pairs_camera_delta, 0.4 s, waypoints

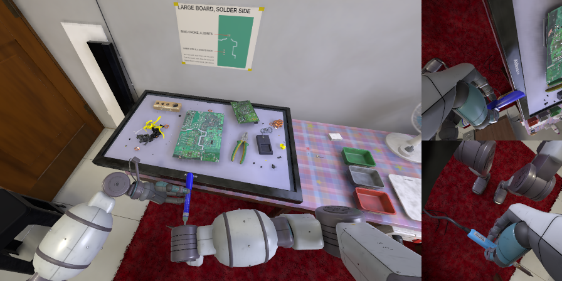R -43 404 703, 9 -3 99, -11 99 4, 13, tips 22 41 153, 30 74 154, 6 75 154. L -99 209 666, 100 2 -2, 0 -62 -78, 20, tips 21 -37 153, 29 -78 154, 6 -76 154. Base. Head 0 52. Camera 1323, 0 -62 -78

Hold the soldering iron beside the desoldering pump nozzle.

R: position x=+1 y=-11 z=+9 rotation rx=+0.1 ry=+0.0 rz=+0.0 grip=-13 thumb thumb_x=+3 thumb_y=+29 thumb_z=-11 index index_x=-1 index_y=-19 index_z=-7 middle middle_x=+0 middle_y=-11 middle_z=-5 | L: position x=+25 y=+30 z=+28 rotation rx=-0.3 ry=-0.2 rz=+0.0 grip=-15 thumb thumb_x=+0 thumb_y=-10 thumb_z=-3 index index_x=+1 index_y=+5 index_z=-2 middle middle_x=+0 middle_y=+5 middle_z=-2 | base forward=+0 left=+0 turn_left=+0.0
